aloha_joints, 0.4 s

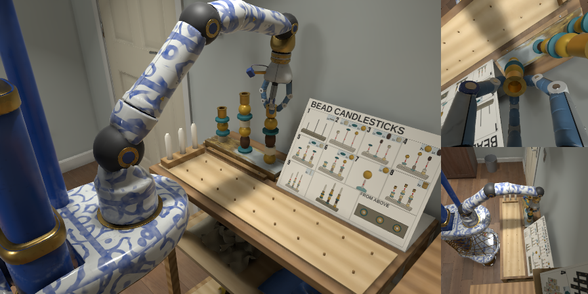R joints 6 39 9 67 -2 78 -28, 602 2 238, -7 7 -100, 88 48 -3, 28, tips 0 -25 146, 22 12 146, -13 7 146. Torso joints 501. Base. Camera -252 -702 688, 58 66 -47, 74 -67 -4
[0.113, 0.679, 0.152, 1.171, -0.029, 1.370, -0.481, 0.19, 0.000, -0.025, 0.146, 0.022, 0.012, 0.146, -0.013, 0.007, 0.146, 0.501, 0.000, 0.000, 0.000]

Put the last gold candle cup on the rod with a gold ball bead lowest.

[0.095, 0.651, 0.097, 1.215, 0.026, 1.330, -0.223, 0.09, 0.000, -0.010, 0.139, 0.006, 0.001, 0.138, 0.000, -0.003, 0.137, 0.501, 0.000, 0.000, 0.000]
